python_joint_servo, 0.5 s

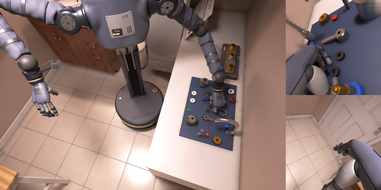R joints 22 122 -52 138 51 -23 61, 349 -411 323, 0 0 -100, 100 0 0, 96, tips 15 -12 123, 21 106 124, 4 106 125, -13 107 122, -28 104 102. L joints -7 46 -9 78 59 -32 -17, 445 458 3, 1 0 -100, -99 13 -1, 19, tips 17 -23 106, 17 -70 107, 6 -44 74, -10 -40 66, -22 -39 60. Torso joints 834. Base. Camera 800 -1 1011, -49 3 -87, 21 97 -8
right.servo_j([0.390, 2.136, -0.909, 2.404, 0.895, -0.399, 1.070])
right.gripper.move(0.096)
right.move_thumb(0.015, -0.012, 0.123)
right.move_index(0.021, 0.106, 0.124)
right.move_middle(0.004, 0.106, 0.125)
right.move_ring(-0.013, 0.107, 0.122)
right.move_little(-0.028, 0.104, 0.102)
left.servo_j([-0.122, 0.810, -0.165, 1.365, 1.034, -0.550, -0.304])
left.gripper.move(0.019)
left.move_thumb(0.017, -0.023, 0.106)
left.move_index(0.017, -0.070, 0.107)
left.move_middle(0.006, -0.044, 0.074)
left.move_ring(-0.010, -0.040, 0.066)
left.move_little(-0.022, -0.039, 0.060)
torso.move(0.834)
base.move(0.000, 0.000, 0.000)

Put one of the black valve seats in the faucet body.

right.servo_j([0.389, 2.140, -0.906, 2.405, 0.899, -0.397, 1.068])
left.servo_j([-0.141, 0.823, -0.152, 1.397, 1.022, -0.563, -0.278])
left.gripper.move(0.018)
left.move_thumb(0.017, -0.025, 0.107)
left.move_index(0.017, -0.068, 0.109)
left.move_middle(0.006, -0.044, 0.073)
left.move_ring(-0.010, -0.041, 0.066)
left.move_little(-0.021, -0.040, 0.060)
base.move(0.000, 0.000, -0.001)
